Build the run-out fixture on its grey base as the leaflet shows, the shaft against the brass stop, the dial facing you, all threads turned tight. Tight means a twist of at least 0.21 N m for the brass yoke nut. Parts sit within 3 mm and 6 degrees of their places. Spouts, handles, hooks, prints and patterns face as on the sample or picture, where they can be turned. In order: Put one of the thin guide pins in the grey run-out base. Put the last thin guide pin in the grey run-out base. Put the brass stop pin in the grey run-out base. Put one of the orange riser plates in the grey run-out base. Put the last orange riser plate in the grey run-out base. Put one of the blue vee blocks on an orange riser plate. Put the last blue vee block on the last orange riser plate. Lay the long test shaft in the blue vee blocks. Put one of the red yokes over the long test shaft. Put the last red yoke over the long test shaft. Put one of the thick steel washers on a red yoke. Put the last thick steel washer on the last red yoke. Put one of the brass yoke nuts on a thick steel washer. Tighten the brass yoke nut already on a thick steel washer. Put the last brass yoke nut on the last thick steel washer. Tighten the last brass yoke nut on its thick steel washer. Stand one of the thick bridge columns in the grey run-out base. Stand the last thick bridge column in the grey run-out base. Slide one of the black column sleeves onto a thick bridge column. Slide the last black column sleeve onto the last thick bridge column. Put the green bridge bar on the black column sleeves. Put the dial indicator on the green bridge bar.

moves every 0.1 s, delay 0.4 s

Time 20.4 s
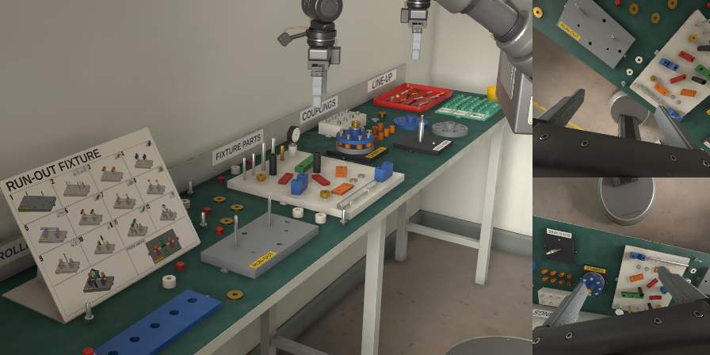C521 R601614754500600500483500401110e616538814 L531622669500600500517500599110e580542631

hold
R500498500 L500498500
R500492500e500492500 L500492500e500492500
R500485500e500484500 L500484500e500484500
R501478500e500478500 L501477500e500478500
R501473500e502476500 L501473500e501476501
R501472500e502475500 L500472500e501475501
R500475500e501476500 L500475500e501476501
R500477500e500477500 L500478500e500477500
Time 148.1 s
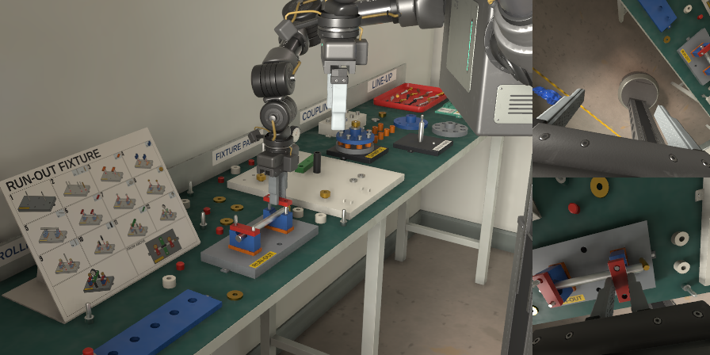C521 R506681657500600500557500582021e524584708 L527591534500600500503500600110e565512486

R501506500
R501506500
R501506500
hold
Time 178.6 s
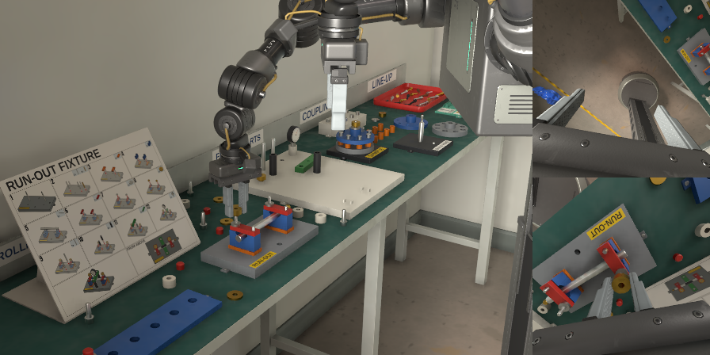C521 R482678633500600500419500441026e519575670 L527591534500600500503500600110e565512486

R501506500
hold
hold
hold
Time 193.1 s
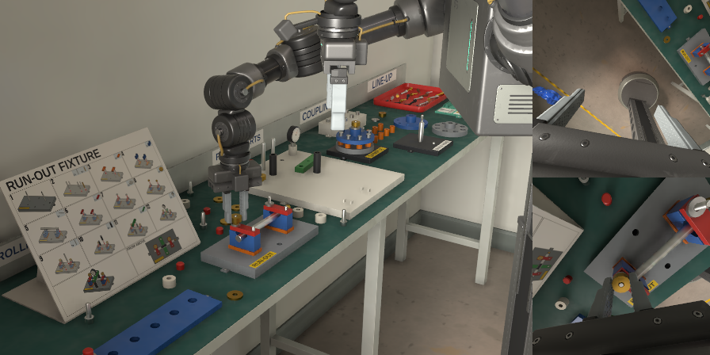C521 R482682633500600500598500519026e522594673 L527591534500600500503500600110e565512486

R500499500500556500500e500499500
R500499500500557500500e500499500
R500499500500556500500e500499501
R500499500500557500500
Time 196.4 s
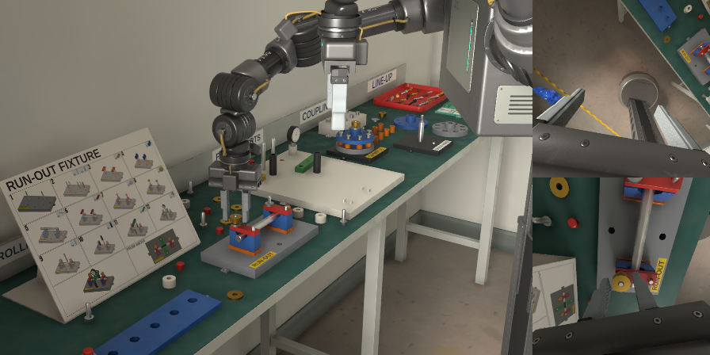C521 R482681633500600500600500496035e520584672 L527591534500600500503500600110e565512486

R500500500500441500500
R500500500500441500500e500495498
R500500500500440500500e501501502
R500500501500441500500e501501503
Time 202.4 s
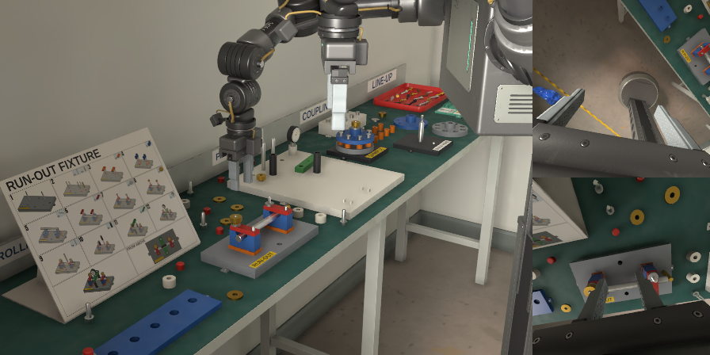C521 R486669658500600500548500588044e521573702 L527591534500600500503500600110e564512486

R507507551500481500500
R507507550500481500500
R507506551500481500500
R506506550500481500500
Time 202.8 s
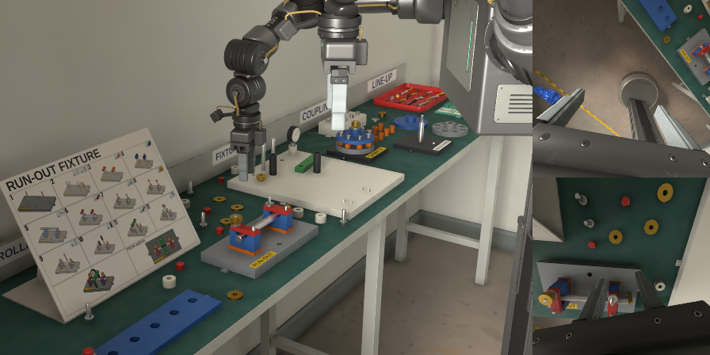C521 R488672679500600500522500598044e526572718 L527591534500600500503500600110e564512486

R506507551500481500500
R507507550500481500500
R506507550500481500500
R506508550500481500500e518507522
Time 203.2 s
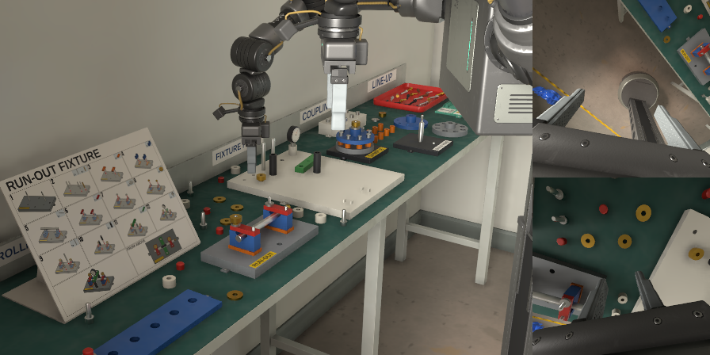C521 R491675700500600500495500600044e533571731 L527591534500600500503500600110e564512486

R506510548500480500500
R506511541500481500500
R505511532500480500500e510507509
R503510519500481501500e505509506
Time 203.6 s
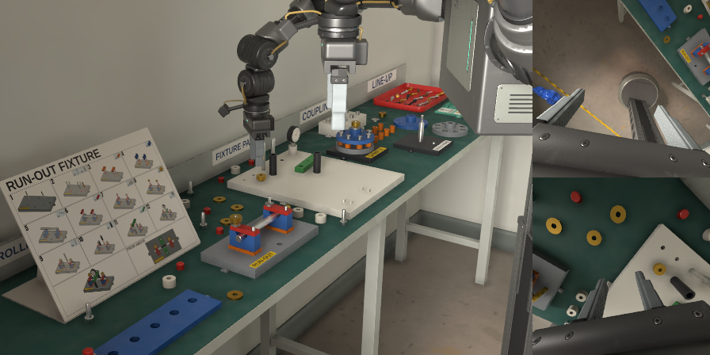C521 R494678720500600500469500595044e540571741 L527591534500600500503500600110e564512486

R501507509501485501500e503508503
R500503503501492500500e499503499
hold
hold
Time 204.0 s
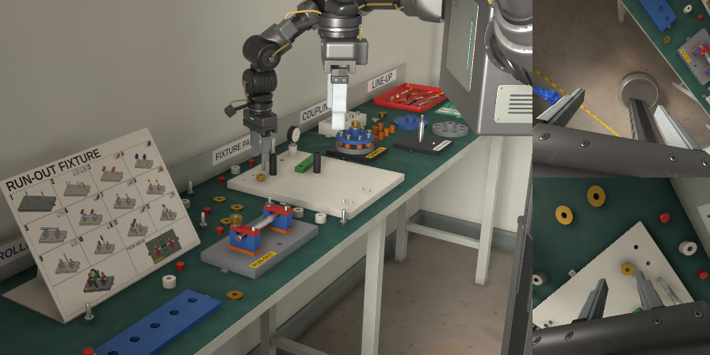C521 R496682736501600499444501583044e544575745 L527591535500600500503500600110e565512486

hold
hold
hold
R500500499
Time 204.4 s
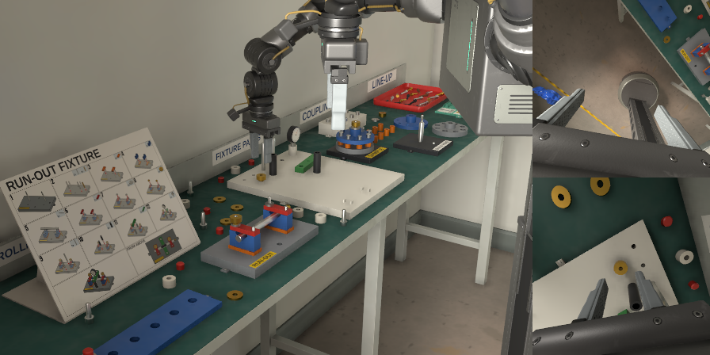C521 R496683737500600500436500577044e544576745 L527591534500600500503500600110e565512486

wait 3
R500503500
R500508500
R500514500
R500520499
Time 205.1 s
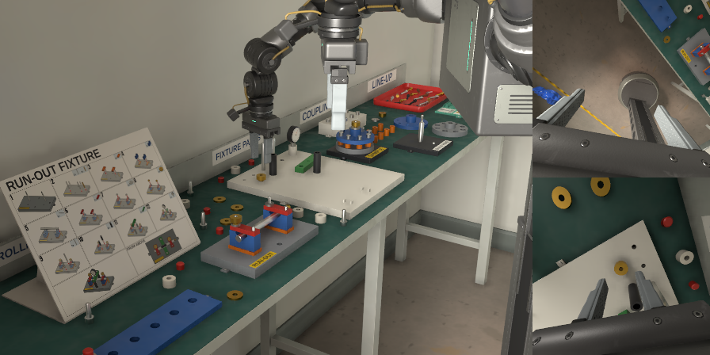C521 R496684737500600500436500577044e544576745 L527591534500600500503500600110e565512486

R501524500
R500524500
R500520500500500501500
R500514500
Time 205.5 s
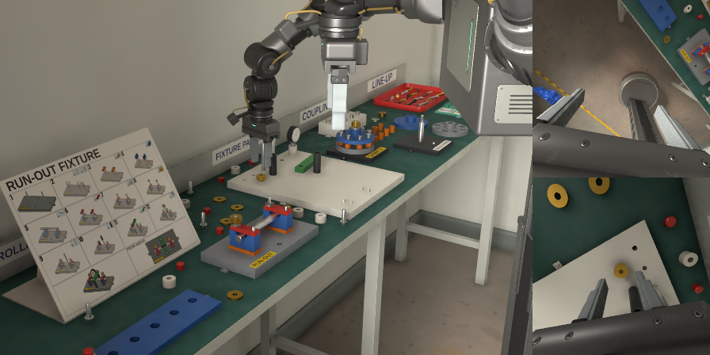C521 R496689737501600500436500577044e543579743 L527591534500600500503500600110e565512486

R501508501
R500503500
hold
hold
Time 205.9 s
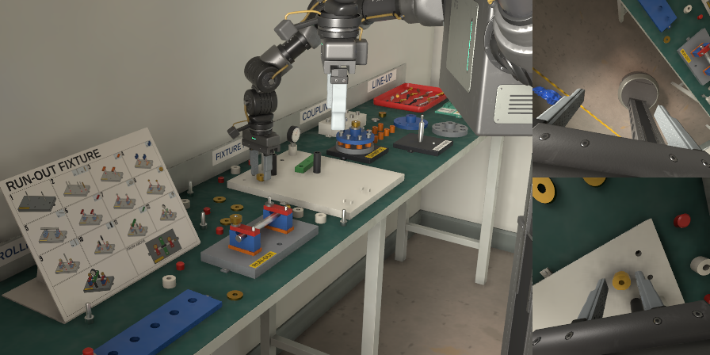C521 R496697737500600500436500577044e542585740 L527591534500600500503500600110e565512486

R500500500500500500460
R500500500500500500460
R500500500500500500460
hold
hold
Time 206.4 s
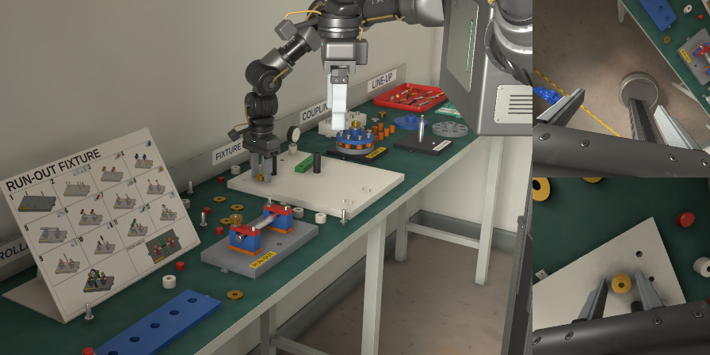C521 R496698737500600500436500577042e542586740 L527591534500600500503500600110e565512486

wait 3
R500498500
R500494499
R501489496
R501485491500499500500
R501482484500493500500
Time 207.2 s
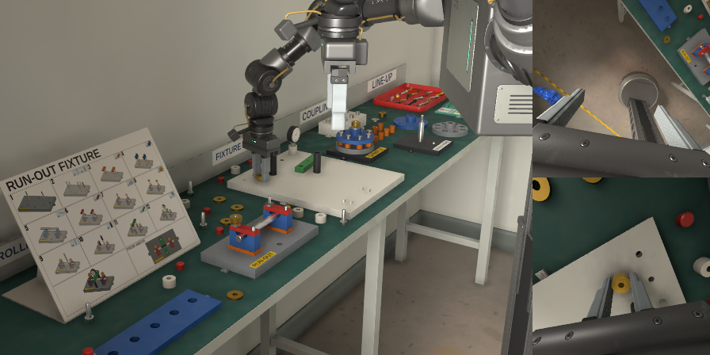C521 R496698737500600500436500577027e542586740 L527591534500600500503500600110e565512486

R502481476500486500500
R502483470500482500500
R503485467500481499500
R503487465500481499500
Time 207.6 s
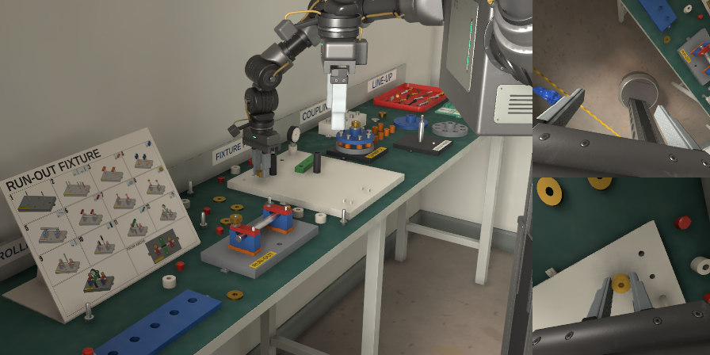C521 R496693734500600500433500574027e543582742 L527591535500600500503500600110e565512486

R503488464500481500500e492495492
R503489464500481500500e492497491
R502490464499481500500
R502490464499481500500
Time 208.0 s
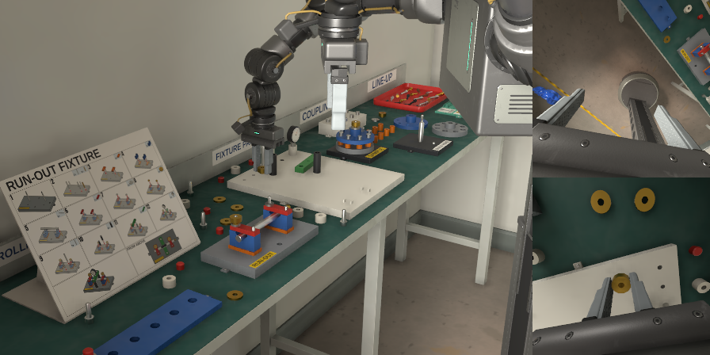C521 R497686721500600500416500554027e540576740 L527591534500600500503500600110e565512486

R503491464500481500500
R503491464500482500500
R503491464500482499500
R503490464500481499500
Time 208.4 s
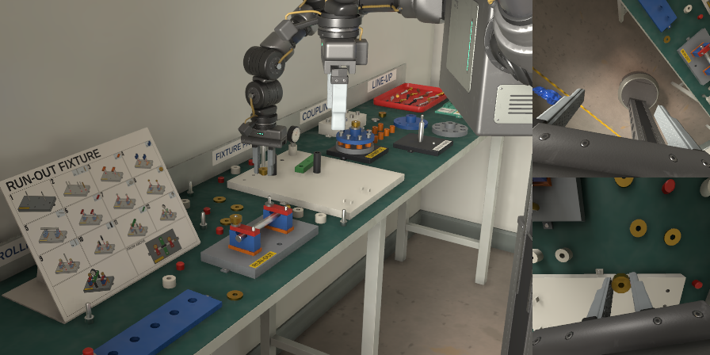C521 R498682706500600500405500530027e537574736 L527591535500600500503500600110e565512486

R503491464500481500500
R502491464500482500500
R503491463500482500500
R503491464500481500500
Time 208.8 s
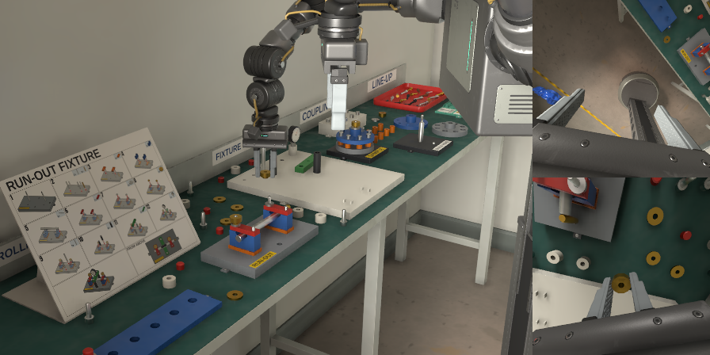C521 R499678691500600500400500504027e531572728 L527591534500600500503500600110e565512486

R503492464500481500500
R503494465500481500500
R502497468500482500500
R502501474499482500500
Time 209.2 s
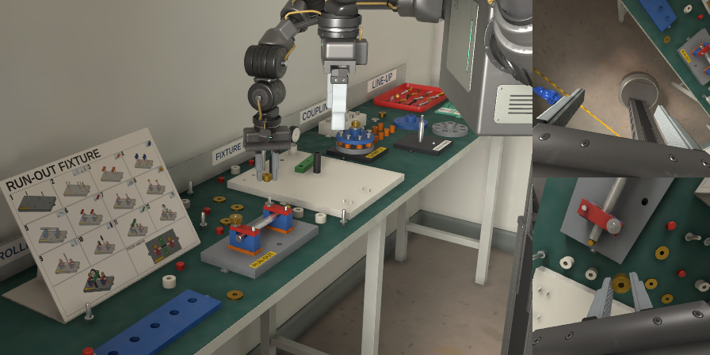C521 R500675677500600500403500477027e526569719 L527591534500600500503500600110e565512486

R501504481499481500500
R501506490500481500500
R500506497500483500500e496498490
R500504500500489500500e499499496
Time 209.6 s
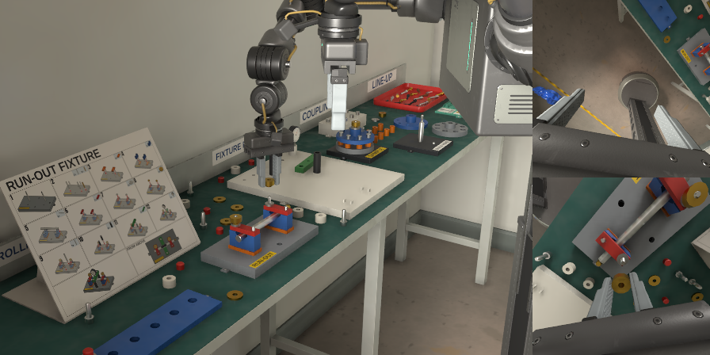C521 R501673663500600500412500453027e522568708 L527591534500600500503500600110e565512486

Re499499498
R501500500
hold
hold
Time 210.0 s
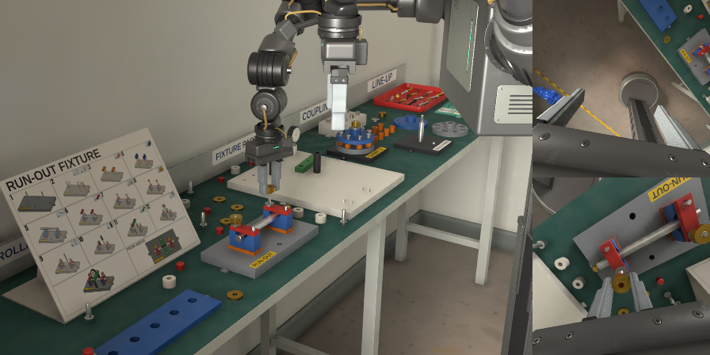C521 R501676661500600500425500434027e521568705 L527591534500600500503500600110e565512486

R500500500
R500502500
R501504501
R501505501
R500505500
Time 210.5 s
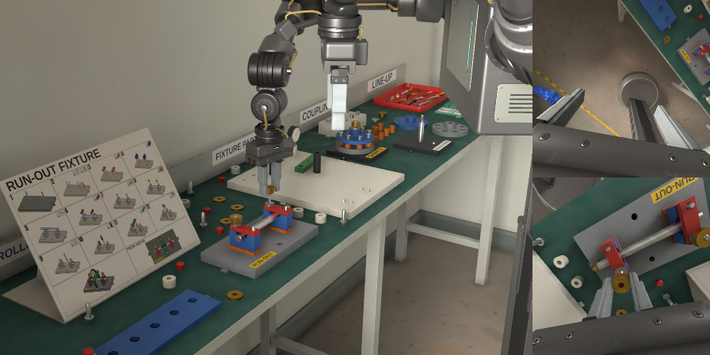C521 R501676661500600500425500434027e521568704 L527591534500600500503500600110e564512486

R500506500
R500506500
R500506500
R500506500
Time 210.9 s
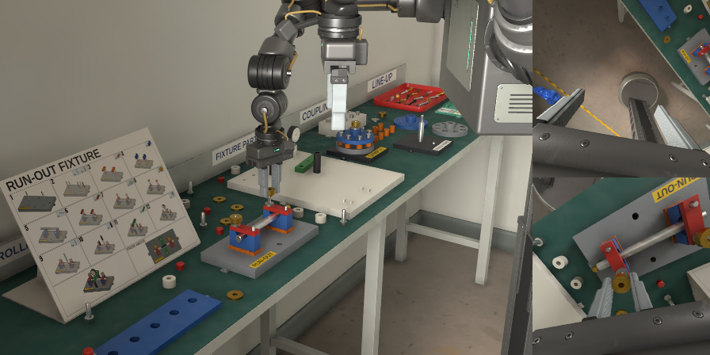C521 R502678661500600500425500434027e521569704 L527591534500600500503500600110e564512486

R500506500
R500504500
hold
hold
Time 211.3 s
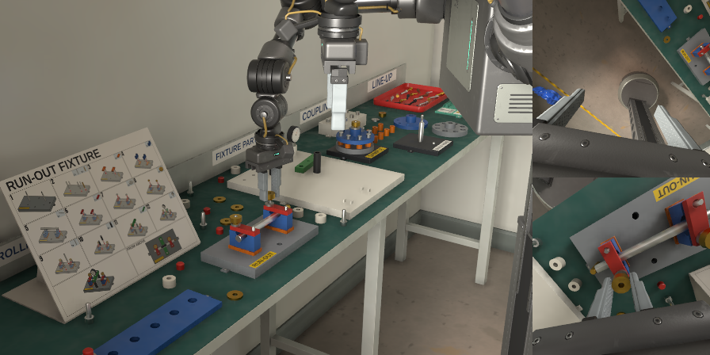C521 R501680661500600500425500434027e521571704 L527591534500600500503500600110e564512486

R501500500500522500504
R501500500500543500500
R501500500500555500500
R501500500500557500500
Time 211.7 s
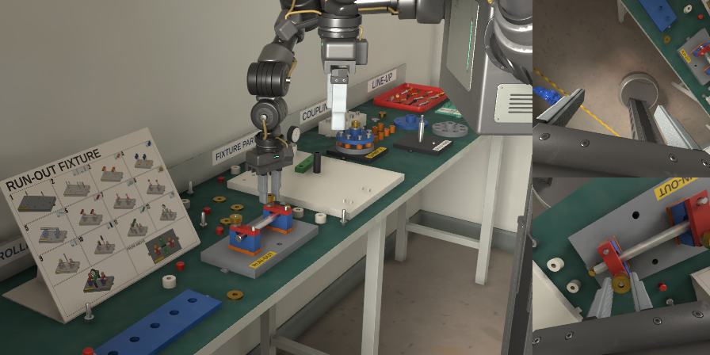C521 R501681661500600500425500434027e521572703 L527591534500600500503500600110e564512486

R501500500500556500500
R501500500500556500500
R501500500500556500500
R501500500500555500500
